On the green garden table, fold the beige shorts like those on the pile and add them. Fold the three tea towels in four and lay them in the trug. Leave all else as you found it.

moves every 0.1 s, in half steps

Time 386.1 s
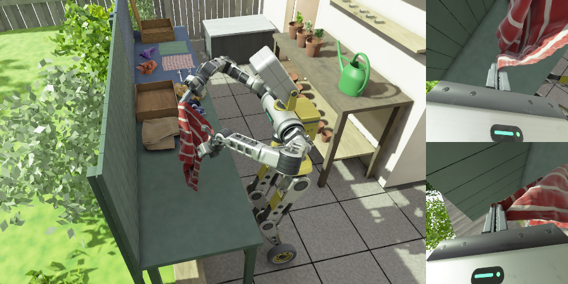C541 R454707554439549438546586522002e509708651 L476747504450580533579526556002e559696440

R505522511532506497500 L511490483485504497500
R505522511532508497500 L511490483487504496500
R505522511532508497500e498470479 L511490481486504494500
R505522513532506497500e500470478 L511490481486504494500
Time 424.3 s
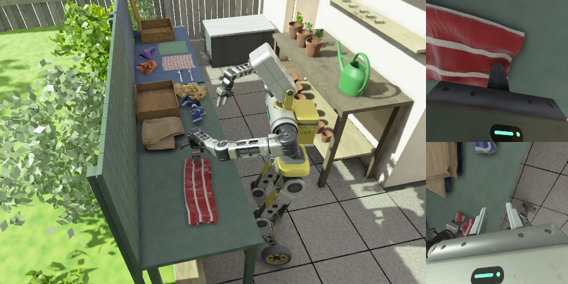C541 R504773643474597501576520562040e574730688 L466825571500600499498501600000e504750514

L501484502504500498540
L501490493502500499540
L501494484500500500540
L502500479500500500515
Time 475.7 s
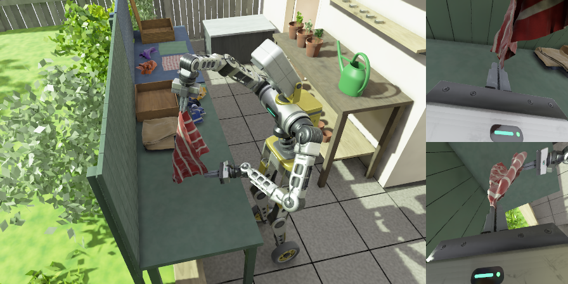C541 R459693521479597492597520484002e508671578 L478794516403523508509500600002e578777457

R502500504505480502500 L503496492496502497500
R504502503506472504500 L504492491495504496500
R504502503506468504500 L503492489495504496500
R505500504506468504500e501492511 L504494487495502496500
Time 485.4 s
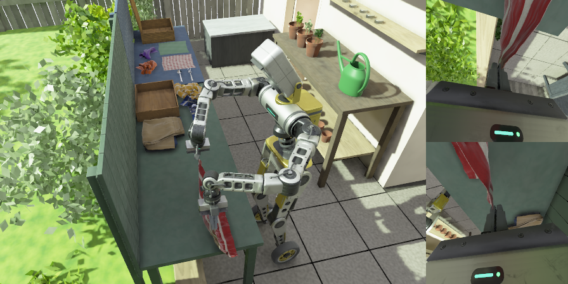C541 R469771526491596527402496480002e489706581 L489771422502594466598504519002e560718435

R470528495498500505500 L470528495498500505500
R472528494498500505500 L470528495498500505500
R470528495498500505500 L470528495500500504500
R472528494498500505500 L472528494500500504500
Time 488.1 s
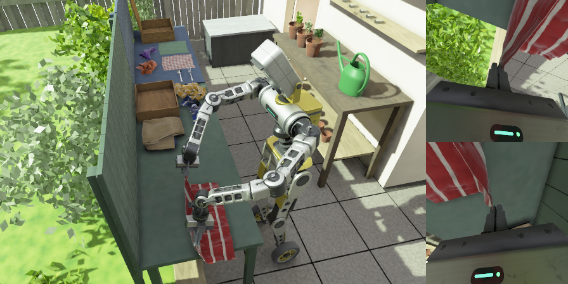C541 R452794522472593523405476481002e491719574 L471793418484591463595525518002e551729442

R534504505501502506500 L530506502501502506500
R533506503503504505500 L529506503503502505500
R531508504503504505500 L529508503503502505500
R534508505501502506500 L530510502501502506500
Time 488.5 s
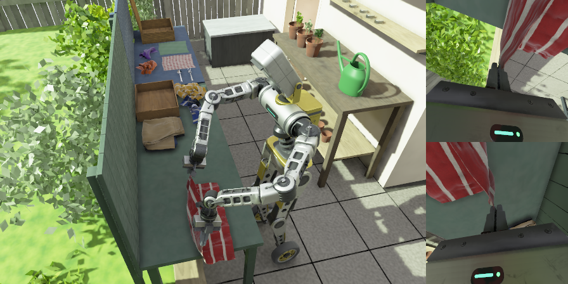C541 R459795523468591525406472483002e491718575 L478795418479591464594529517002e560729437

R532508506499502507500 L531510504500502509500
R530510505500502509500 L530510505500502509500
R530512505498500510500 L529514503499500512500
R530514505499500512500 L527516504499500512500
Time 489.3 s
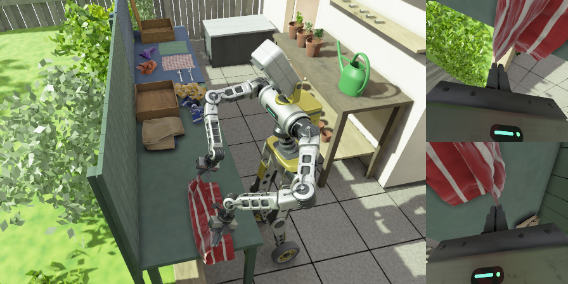C541 R472801525455586524411457485002e491717574 L490801421465586463589543516002e577731430

R524520503497500513500 L526520502499500512500
R524522503499500512500 L524522503499500512500
R524522503498500510500 L522522504498500510500
R522522504498500510500 L523524506497500508500
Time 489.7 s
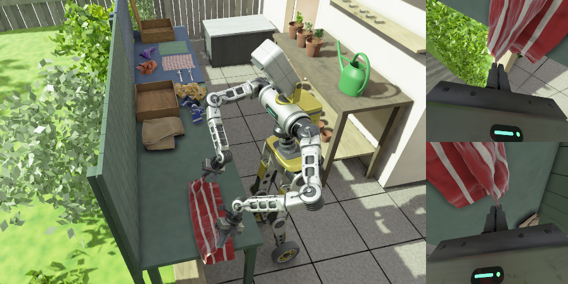C541 R477805526448582522415450486002e492719572 L495805421458582462585551516002e584733428

R522524504498500510500 L522524504497500508500
R522524504500500509500 L521526502498500510500
R520526503499500507500e505528493 L521526502498500510500
R520528503497500508500e503538501 L520526503497500508500
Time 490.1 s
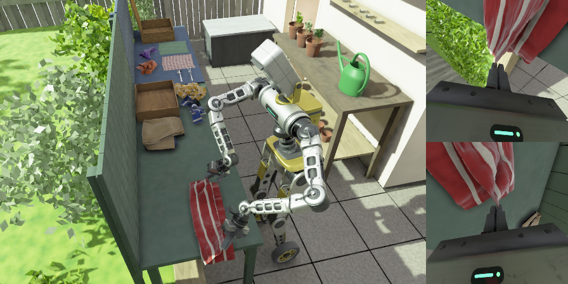C541 R482811527443579522418444486002e493724569 L500811422453579460581556515002e589735428

R518528504497500508500e505538497 L516528505499500507500
R517528502498500510500e506538499 L515528503499500507500
R516528501499500507500e507544501 L516530501499500507500
R514528502499500507500e509540500 L514530502499500507500
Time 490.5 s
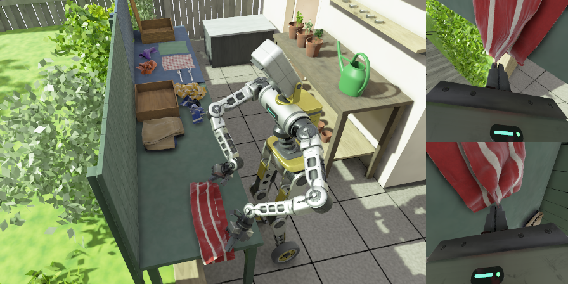C541 R485817527438576521421440487002e495733569 L504817423449576460578561514002e591737429

R511524503e508530498 L512524501498500505500
R508520503500500504500e505522502 L508518503500500504500
Re504516500 L504508503499500503500
L500502500
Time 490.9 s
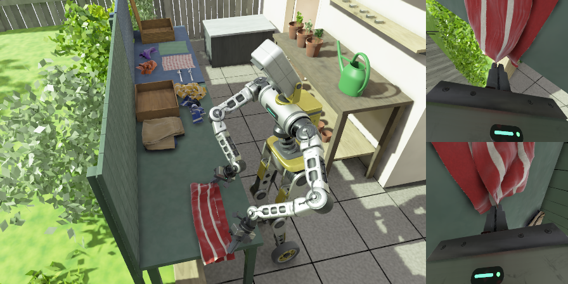C541 R487821528436574521423437487002e496738569 L506821423446574459576563514002e592739429

hold
hold
hold
R503502501 L503500501
R506504504 L506502499
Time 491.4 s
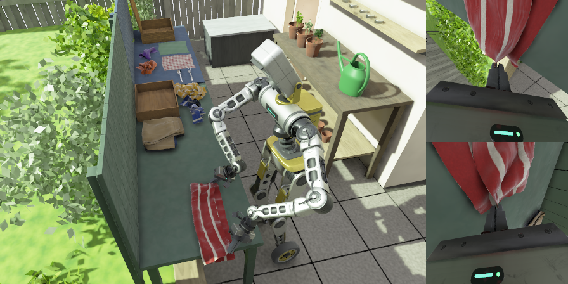C541 R487821528436574521423437487002e496738569 L506821423446574459576563514002e592739429

R512506505500498500500 L511504499
R512506505 L513506500
R513508507 L515506499
R514508506 L515506499
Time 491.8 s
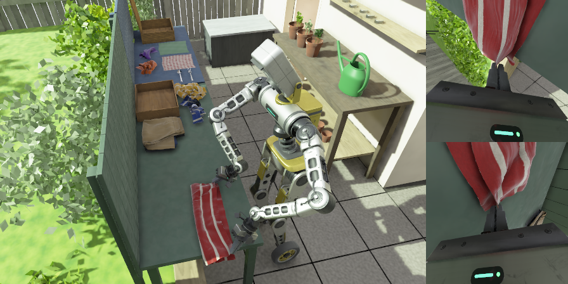C541 R490823529436574520423437486002e496739569 L509822423446574459576563514002e594739429

R512506505 L513506500
R508502503500500500513 L509504500500500500513
R501500502 L501498497
R496496500500500500513 L495496498500500500511
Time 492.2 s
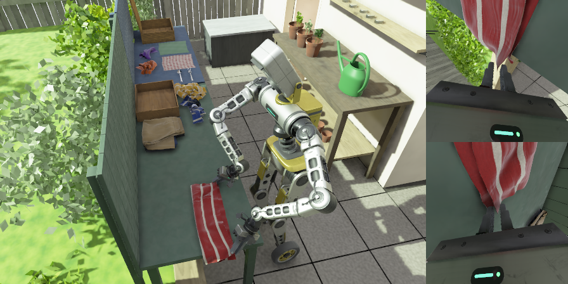C541 R491823530436574520423437486026e497740569 L510823423446574459576563514026e595739429

R492494497 L492494497
R492494497 L493494499
hold
R500498500
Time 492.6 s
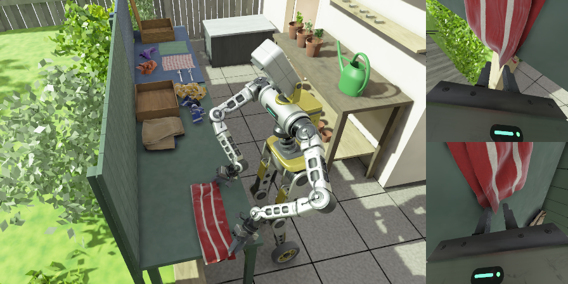C541 R490822530436574520423437486026e496739569 L509822423446574459576563514026e594738429

R513496503 L511496503
R522494504499498498500 L522494504501500497500
R532492506498496492500 L534492505505502493500
R538488508496496484500 L539488507509506486500
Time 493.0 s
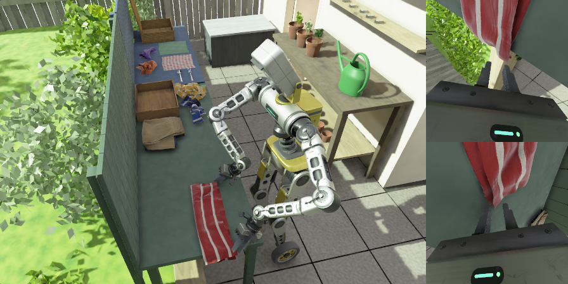C541 R495821531439577518421440485026e496739570 L515820424449577462579560514026e598736428

R540476508496496479500e483478520 L539476507511506481500
R539464507497494477500e479466524 L539464505511504478500
R530454505494494476500 L531454504513506477500
R520448503493494474500 L521448505516506478500
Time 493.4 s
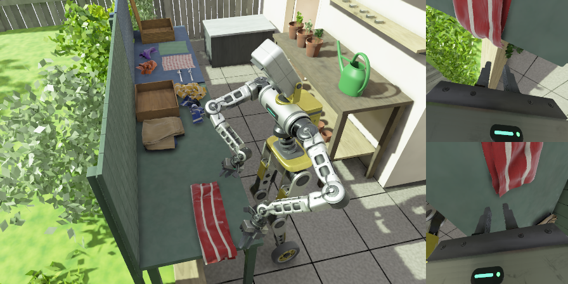C541 R503812532452587512413454484026e491733576 L522812425460587471588546516026e604729427

R510444502493494474500 L508444503517506480500
R503446501493496477500 L503448501517506480500
R500466500494498485500 L500466500
L499488503504502495500
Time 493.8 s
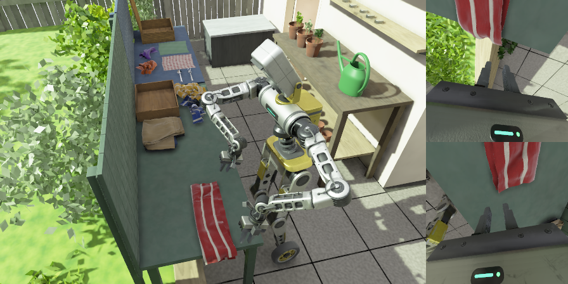C541 R504803532465593507407466483026e487726585 L523803425469593480592535516026e606725427

hold
hold
hold
hold
R498492505 L500500496504494498519
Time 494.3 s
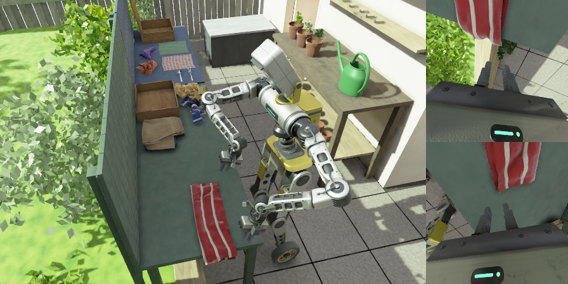C541 R504803532465593507407466483026e487726585 L523803425469593481593534516026e606725427

R497482511499498498500 L497496490510488497500
R492470515 L494492488519482497500
R492462520498496496500 L493490486522476495500
R493460522498496496500 L492488484524474494500
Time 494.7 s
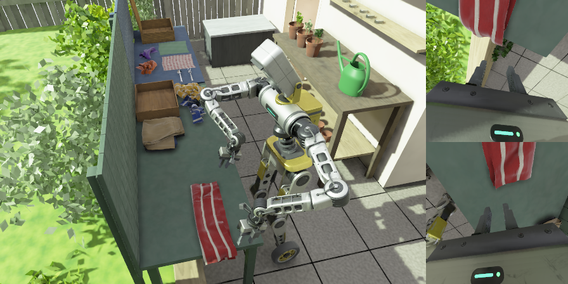C541 R502797535466594506407467482026e486722590 L522802423474596488590529532045e604725427

R491460522498496496500e493466535 L492488484527474495500e490498498
R491462522500496496500 L493488486527474495500e483492498
R491462522 L493490486524474494500e481494498
R491462522498498496500 L489490488524474494500
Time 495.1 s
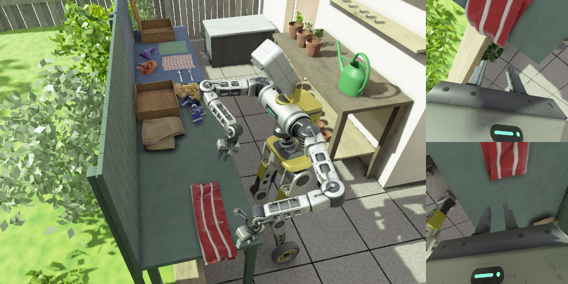C541 R501789540468595504407470480026e484715598 L520799419478598502583517554045e600725426

R493464522498496496500 L490490489524474494500
R492464520498496496500 L493492490524474494500
R491466522 L493492490525474496500
R491466522500498496500 L489494492525474496500
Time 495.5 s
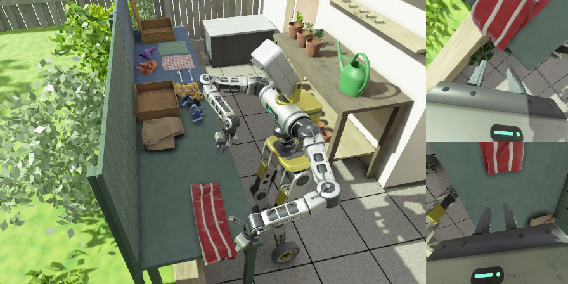C541 R499781545470596502407472478026e484711607 L518797417480597517571502571045e596725426

R491468522500496496500 L489494492524474494500
R491470522498496496500 L490496494524474494500
R493470522498496496500 L489496497525474496515
R493470522498496496500 L489498497527474495500
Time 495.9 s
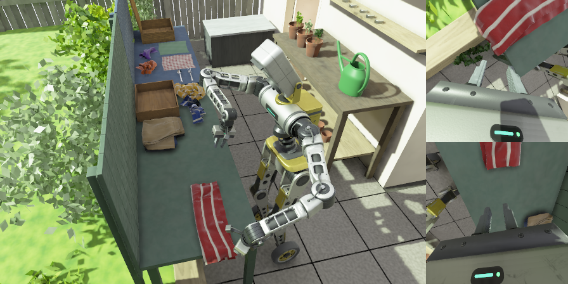C541 R497774550473596500407474476026e486708615 L516796416479593531555486582045e591727427

R491472522 L489498497526474493500
R491472522499498498500 L487498497524474494500
R491472522500496496500 L487498497524474494500
R493474522500496496500 L488498499524474494500
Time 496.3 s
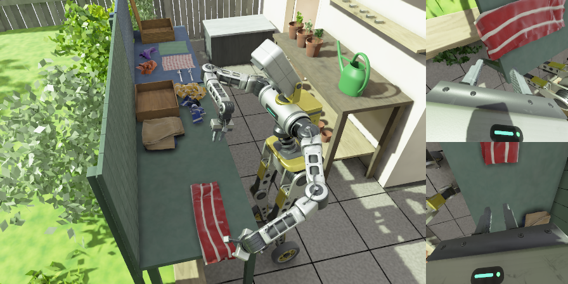C541 R495768555476597499407476473026e488705624 L513796415476587543538467587060e586730428

R490474521498496496500 L487498497525474496500
R491474522498496496500 L489498497525474496500
R491474522498496496500 L489498497524476494500
R493476522498498496500 L487498497524474494500
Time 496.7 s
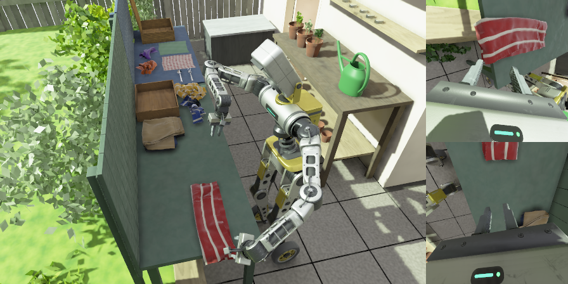C541 R494762559478598497407478471026e490704632 L511795415469579554519450584060e581733429

R493476522498498496500 L487498500525474496500
R491478522500496496500 L487498497525474496500
R491478522 L487498497524474494500
R490480521499496498500 L487498497524474494500
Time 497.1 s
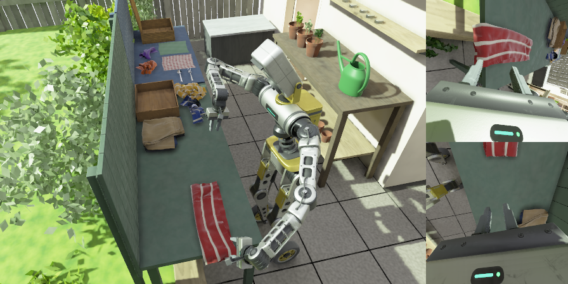C541 R492757564481598496407481469026e493704638 L508795414461569561501435576060e578736431

R492480520498496496500 L487496497524476494500
R494484519e514494522 L492498497521480496500
R496490513499498498500 L493498499514486497500
R498496505 L497500499508492498500
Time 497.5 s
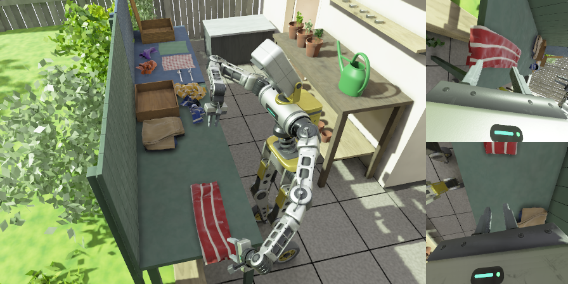C541 R491754568483598494407482467026e496703643 L506794414453561564488424564060e575739432

hold
hold
R500500500 L500500500
hold
R500506500e500506500 L500508500e505508497
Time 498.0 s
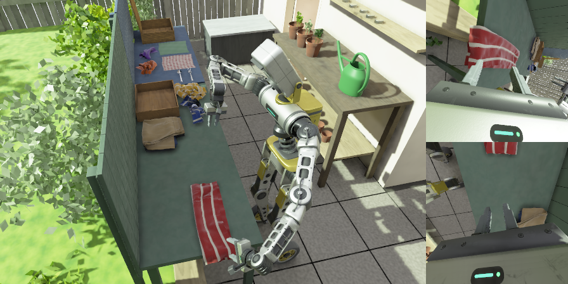C541 R490754568483598494407482467026e496703643 L506794414453560564487423563060e574739432

R500520500e500518500 L500520500e505522497
R500534500e500534500 L500532500e504534498
R500544500e500544500 L500544500e500544500
R500554500e498550501 L500554500e495552503
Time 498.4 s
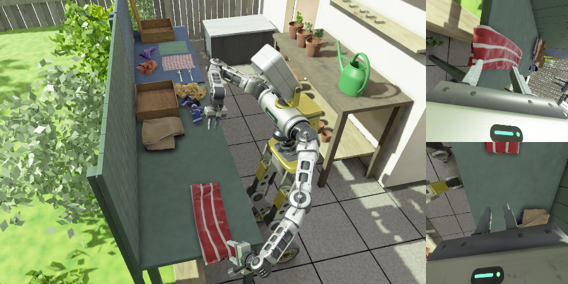C541 R490760568483598494407482467026e497710643 L506801414453561564487423563060e575746432

R500558500e497552499 L500558500e491554505
R500552500e498548501 L499554498e495550503
R500544500e500544500 L500546500e500544500
R500542500e500544500 L500542500e502544499
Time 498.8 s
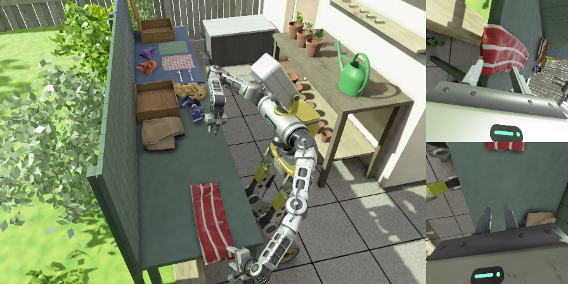C541 R491772568483598494407482467026e496720643 L506813414453560564487423563060e574757433

R500544500e500544500 L500542500e502544499
R500544500e500544500 L500544500e502544499
R500544500e500544500 L499544498e500544500
R500542500e499546498 L499544498e502544499
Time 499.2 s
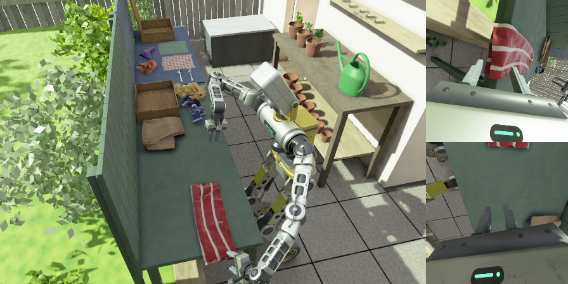C541 R491782568483598494407482467026e496730643 L506822414453561564487423563060e574766433

R500536500e500542500 L500538500e507540496
R500526500e500532500 L500524500e511530495
L500510500
R500502500
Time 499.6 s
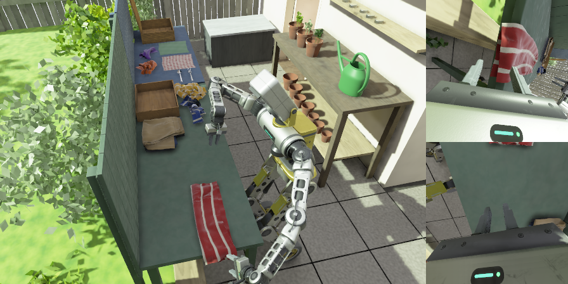C541 R490787568483598494407482467026e497737643 L506828414453561564487423563060e575773432

hold
hold
hold
L500502500500500500530
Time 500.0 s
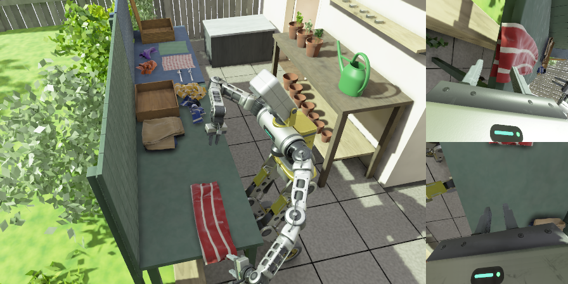C541 R490787568483598494407482467026e497737643 L505828414453560564487423563060e575773432

L498504501502498504500
L496508502505494504500
L496510502507492505500
L495508503508494507500
